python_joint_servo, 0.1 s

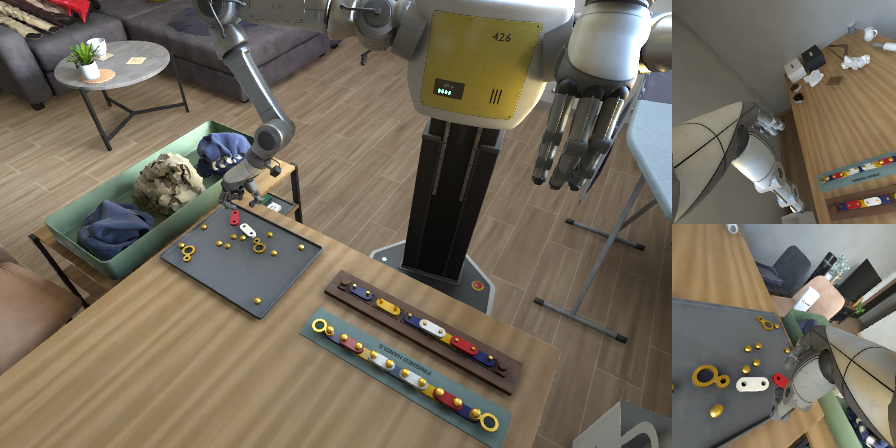R joints 42 94 -108 132 5 -68 149, 362 -516 81, 0 0 -100, 54 -84 0, 20, tips 16 26 122, 17 76 124, 7 47 80, -11 44 71. L joints 100 63 -58 123 83 -96 81, 580 127 582, 0 0 -100, -100 0 0, 104, tips 9 10 133, 25 -112 135, 6 -113 135, -11 -113 131. Torso joints 774. Base. Camera 1056 45 863, -66 -27 -71, -37 93 -1
right.servo_j([0.725, 1.648, -1.889, 2.298, 0.090, -1.183, 2.593])
right.gripper.move(0.020)
right.move_thumb(0.016, 0.026, 0.122)
right.move_index(0.017, 0.076, 0.124)
right.move_middle(0.007, 0.047, 0.080)
right.move_ring(-0.011, 0.044, 0.071)
left.servo_j([1.742, 1.093, -1.013, 2.141, 1.454, -1.681, 1.419])
left.gripper.move(0.104)
left.move_thumb(0.009, 0.010, 0.133)
left.move_index(0.025, -0.112, 0.135)
left.move_middle(0.006, -0.113, 0.135)
left.move_ring(-0.011, -0.113, 0.131)
torso.move(0.774)
base.move(0.000, 0.000, 0.000)

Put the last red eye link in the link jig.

right.servo_j([0.686, 1.671, -1.880, 2.225, 0.090, -1.114, 2.632])
right.move_thumb(0.016, 0.025, 0.122)
right.move_ring(-0.011, 0.044, 0.072)
left.servo_j([1.742, 1.093, -1.014, 2.140, 1.453, -1.681, 1.418])
